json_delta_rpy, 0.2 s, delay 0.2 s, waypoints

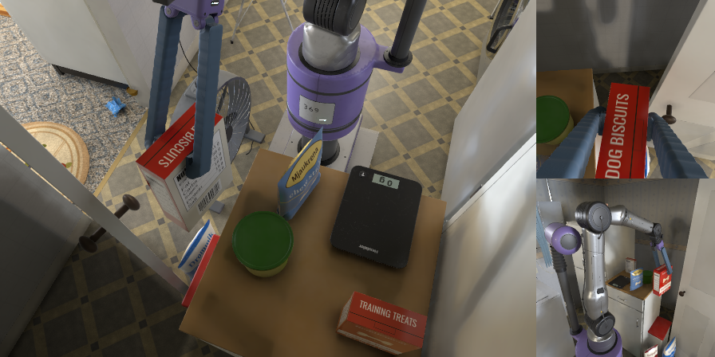R 671 -142 722, 47 -11 -88, -22 -97 0, 72. Camera 963 180 1331, -43 -20 -88, -35 94 -5

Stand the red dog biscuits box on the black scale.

{"arm": {"position": {"x": -6.4, "y": 34.4, "z": 102.3}, "rotation": {"roll": -0.2, "pitch": -1.4, "yaw": -0.2}, "grip": 0.36}}
